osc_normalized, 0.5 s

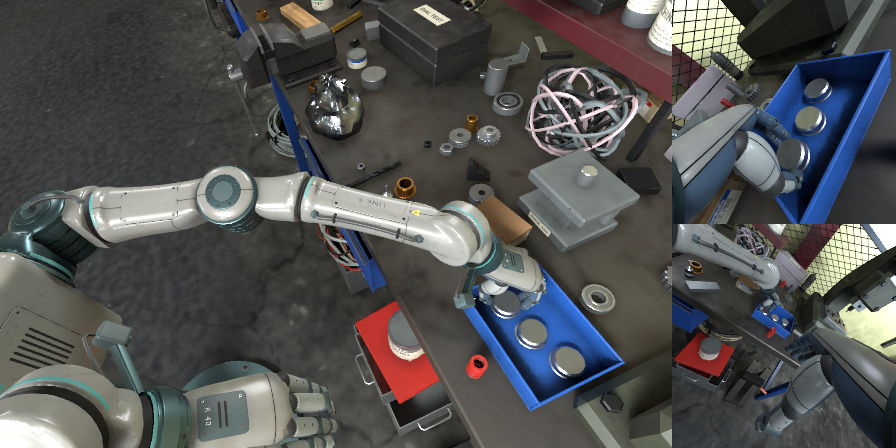R 489 0 241, 0 0 -100, 91 41 0, 93, tips 15 -10 122, 21 103 119, 4 105 123, -13 105 119, -28 101 98. L 798 259 25, 3 -1 -100, -100 -6 -3, 43, tips 15 -15 122, 24 -73 123, 6 -73 122, -8 -29 69, -17 -31 61. Camera 628 -43 683, -21 55 -81, 98 16 -14

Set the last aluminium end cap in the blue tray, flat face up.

[0.000, 0.000, 0.000, 0.000, 0.000, 0.000, -1.00, 0.000, 0.000, 0.000, 0.000, 0.000, 0.000, 0.000, 0.000, 0.000, 0.000, 0.000, 0.000, 0.000, 0.000, 0.000, 0.000, -0.002, -0.021, 0.000, 0.000, 0.000, -0.04, -0.007, 0.037, 0.004, 0.005, -0.054, 0.004, 0.001, -0.038, 0.005, -0.002, 0.000, 0.008, 0.000, 0.000, 0.000]
